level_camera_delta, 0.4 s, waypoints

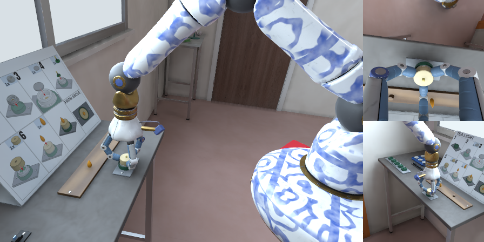R -120 467 591, -1 100 0, -53 0 -85, 32, tips 0 -24 132, 21 12 132, -20 12 132. Camera 487, 4 48 88, 100 -8 0

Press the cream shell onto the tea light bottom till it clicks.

R501515501500500500485t500515491i480488485m520489485
